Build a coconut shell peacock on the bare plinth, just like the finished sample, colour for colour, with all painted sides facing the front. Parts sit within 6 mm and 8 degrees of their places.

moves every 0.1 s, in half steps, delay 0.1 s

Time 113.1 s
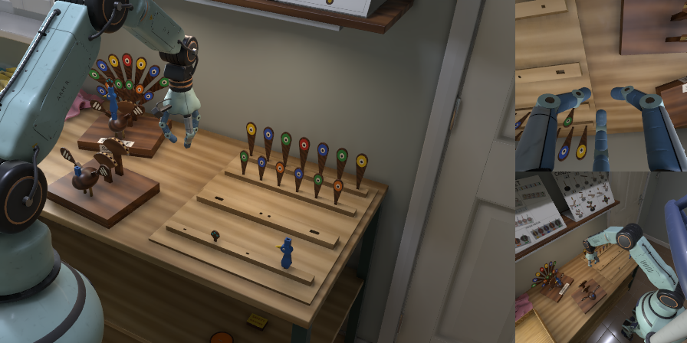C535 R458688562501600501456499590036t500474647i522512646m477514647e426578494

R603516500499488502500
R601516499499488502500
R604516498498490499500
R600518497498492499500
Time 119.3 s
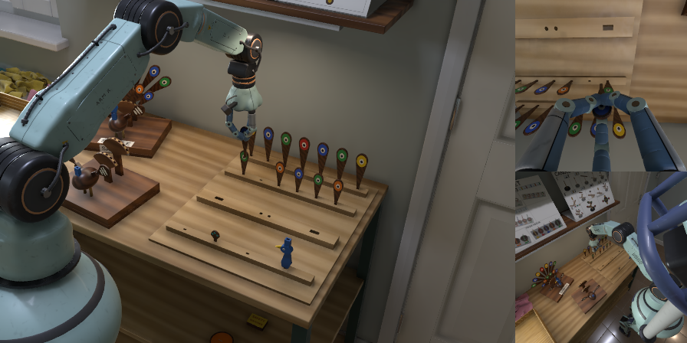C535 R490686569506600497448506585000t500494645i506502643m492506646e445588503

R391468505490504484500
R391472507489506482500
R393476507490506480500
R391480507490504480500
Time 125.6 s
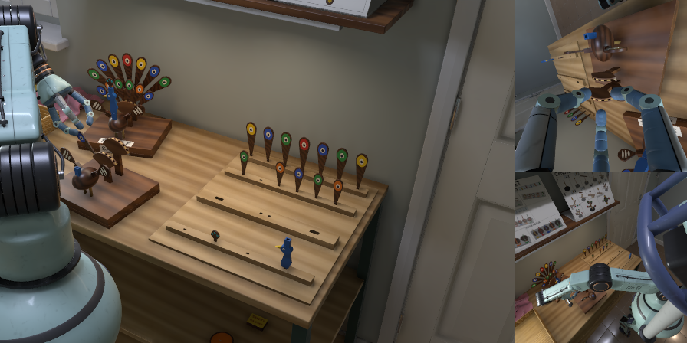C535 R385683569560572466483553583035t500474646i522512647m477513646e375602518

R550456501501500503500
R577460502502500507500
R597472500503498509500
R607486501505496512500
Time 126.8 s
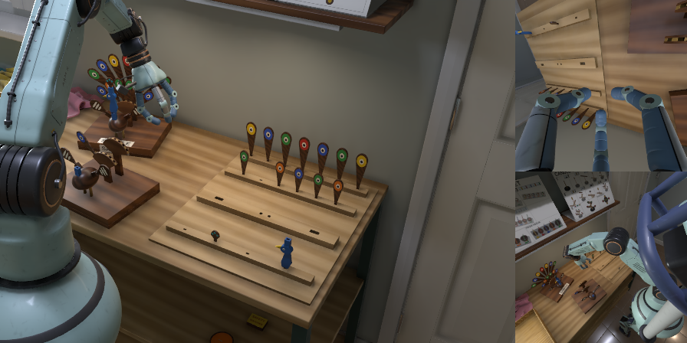C535 R449676569536592481462532587036t500474646i522513647m477513646e416577506

R611514494508494520500
R609516493508494520500
R610518491510494520500
R613518488510494520500
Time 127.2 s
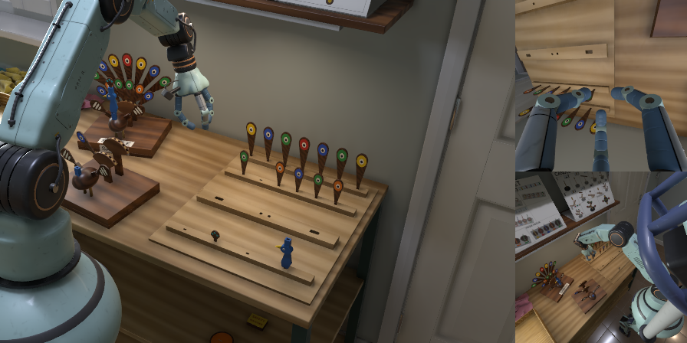C535 R473680568522597489454520587036t500474646i522513647m477513646e431579504

R611518488508496520500
R609520487508496520500
R608524484509494518500
R606526484508496515500
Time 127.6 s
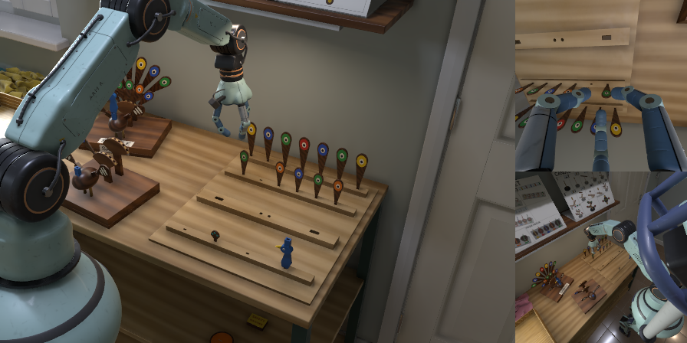C535 R496684565507600495449508586036t500474646i522513647m477513646e447588502

R609528483507498511500
R600532484506498508500
R576540487504498506500
R551546491
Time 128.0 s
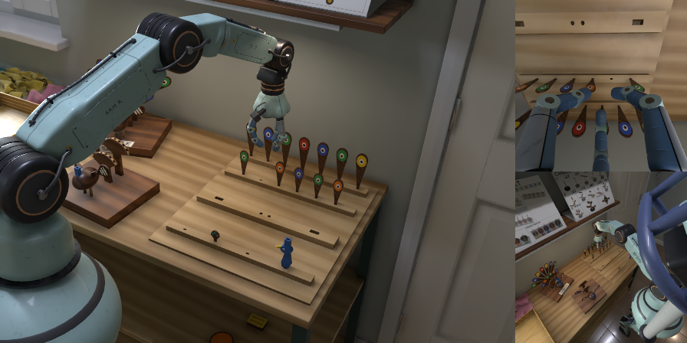C535 R517692561500600499447501585036t500474646i522513647m477513646e461604501

R524538497
R509526499
R500514500
hold
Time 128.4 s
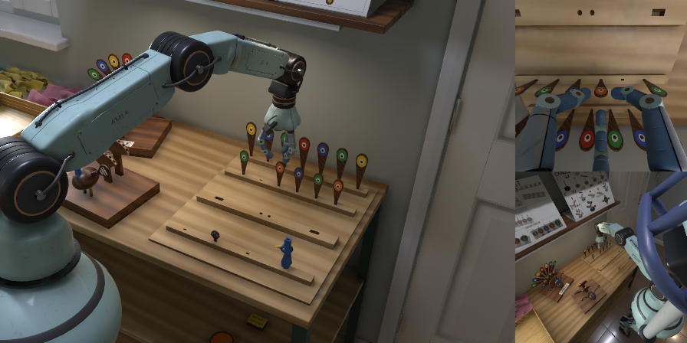C535 R520698561500600499447501585036t500474646i522513647m477513646e464609501

hold
R500500500
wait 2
R501506503t500504500i496498500m504498500
R501516503
R499526502t500504500i496498500
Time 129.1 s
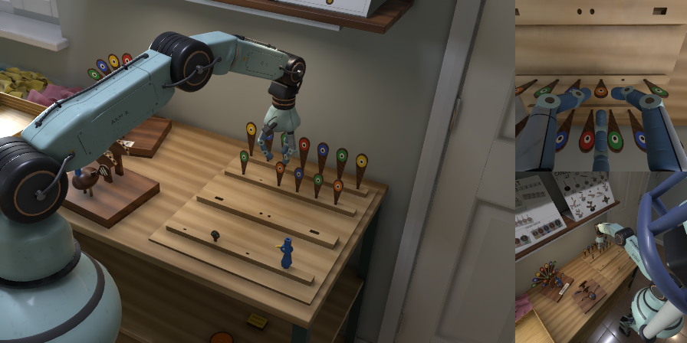C535 R520698561500600499447501585035t500475646i522512647m478513646e464610501

R500530500t500504500i496498500m504498500
R502532501t500504500i496498500
R502534501t500504500i496498500m504498500
R500532500t500504500i495497500m504498500
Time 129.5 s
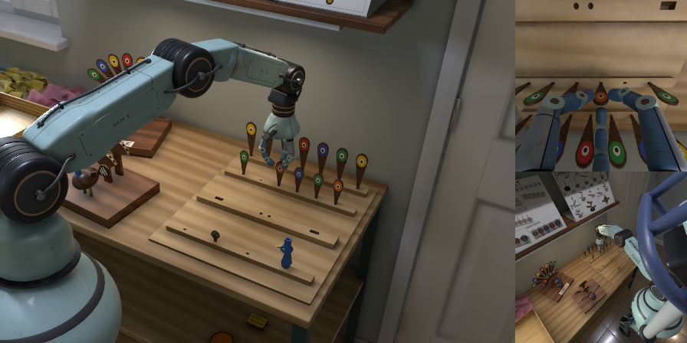C535 R521705561500600499447501585023t500481646i516509647m483510646e465615502

R500524500500498500500t500504500i496497500m504498500
R500516500t500504500i495497500m504498500
R500510500t500504500i495497500m504498500
Rt500504500i495498500m504498500
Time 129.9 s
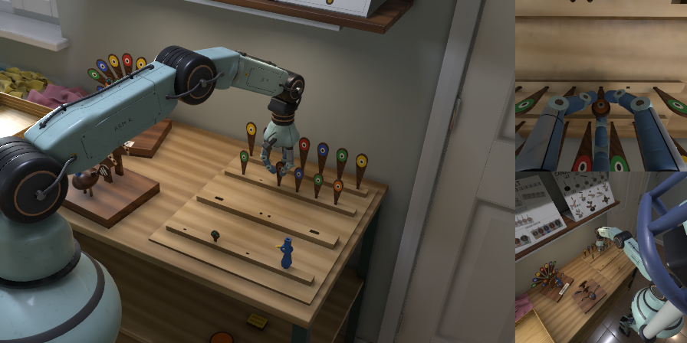C535 R520710561500600499446501584012t500486646i512506647m487508646e465617503

Rt500504500i495497499m504497500
Rt500504500i495497499m504497500
Rt500504501i499500500m499500500
Rt500505500
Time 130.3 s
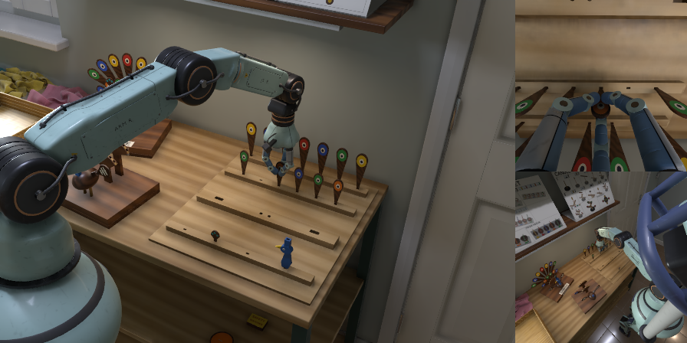C535 R520710561500600499446501584005t500490647i508503647m489506648e465617503

Rt500504498i494497497m507496496
R500498500t500511493i483490489m520489489
R500492500t500518487i474485479m529483479
R500482500t500521485i472485476m530483477
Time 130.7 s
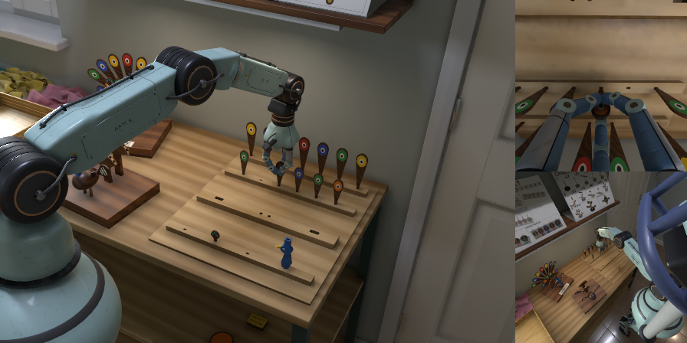C535 R520710561500600499446501584002t500493646i506503646m490506647e465617503

R500474500
R498466499
R498462499
R500466500t500520487
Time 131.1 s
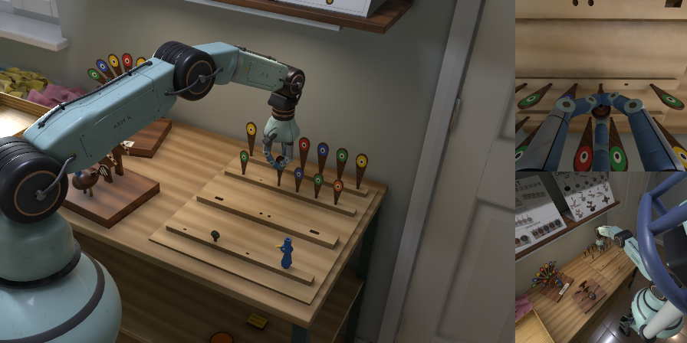C535 R520705561500600499446501584000t500494645i506502646m491506646e464614502

R500476500
R502486501
R500496500
hold
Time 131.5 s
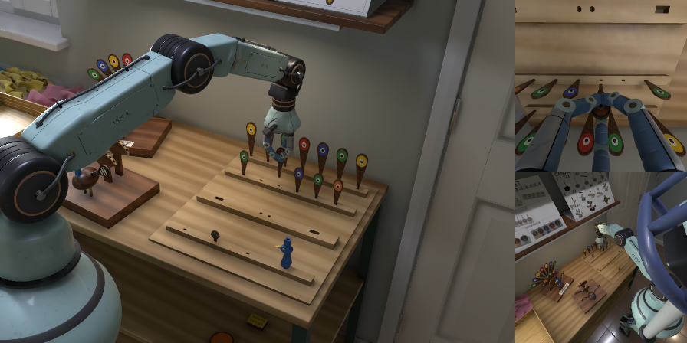C535 R520699561500600499446501584000t500493645i506502646m491506646e464611501

hold
R498484499
R492468499
R470458501
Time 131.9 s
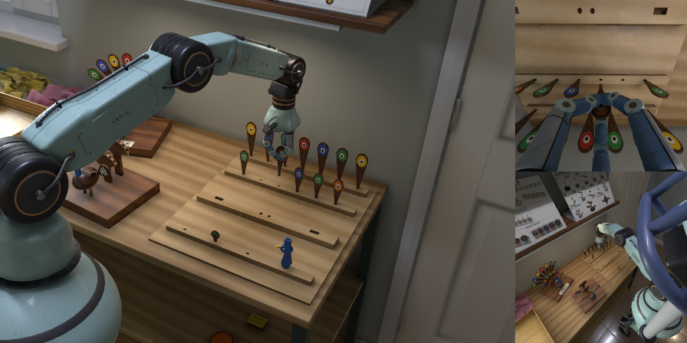C535 R520697561500600499446501584000t500493645i506502646m491506646e464610501

R447456502498502499500
R424456501497502497500
R407460502497502495500
R400466503496502492500
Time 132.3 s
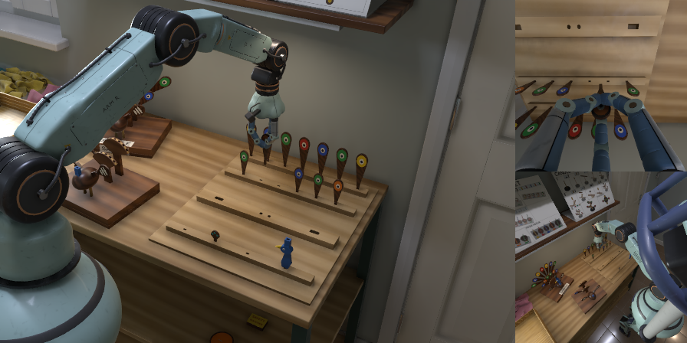C535 R504687562503600498448503585000t500493645i506502646m491506646e453591500

R400470503494502492500
R398472503494504492500
R398474503495504490500
R398476505495504490500
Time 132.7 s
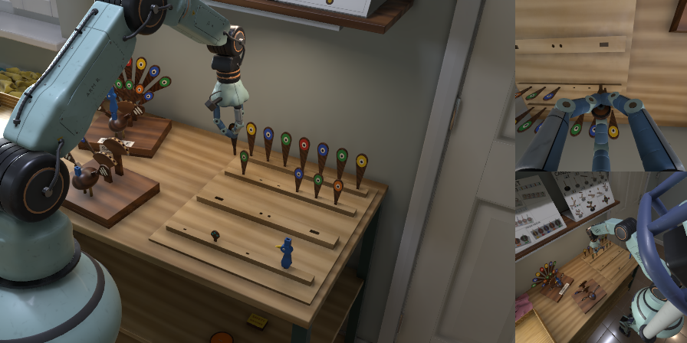C535 R485682562509599495450509586000t500493645i506502646m491506646e442580499

R398478505495504490500
R399480505493504489500
R399482507493504489500
R396484509495504490500
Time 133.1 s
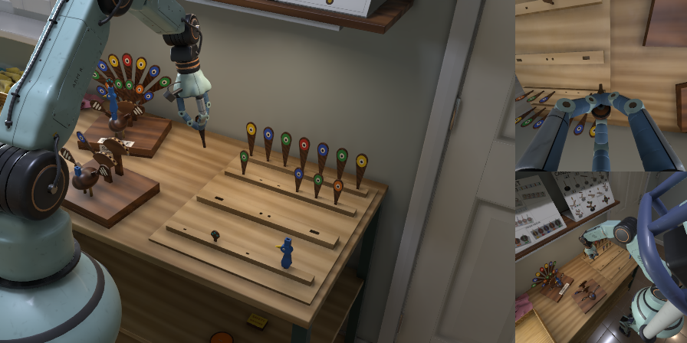C535 R463677563518598491453516587000t500493645i506502646m491506646e429572499

R395484506495504490500
R397484507495506490500
R397486507492506491500
R396488509493504489500
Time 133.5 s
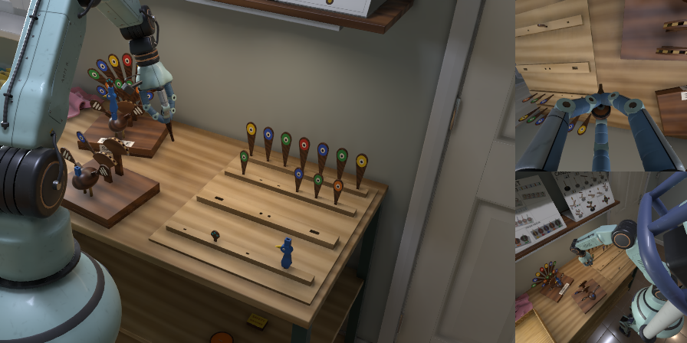C535 R438673565526596486459524588000t500493645i506502646m491506646e413569500

R397492507495504490500
R397494507495504490500
R397494507495504490500
R398498505494504492500
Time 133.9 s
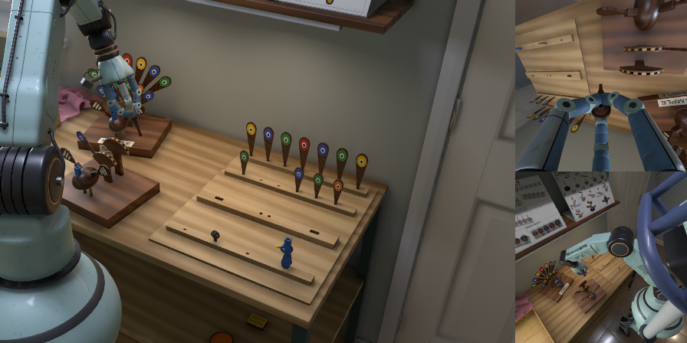C535 R415671566533592482464531588000t500494645i506502646m491506646e401571503

R398504503496502494500
R403514502497502495500
R410524498
R435536494499502497500
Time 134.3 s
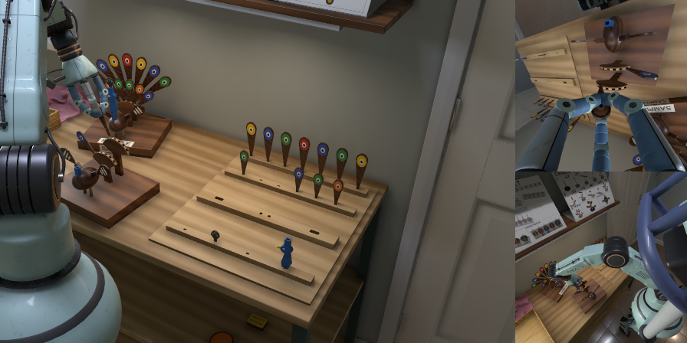C535 R396673566537591479467534588000t500494645i506502646m491506646e392575505

R463544490
R486536491
R497522495
R503512497
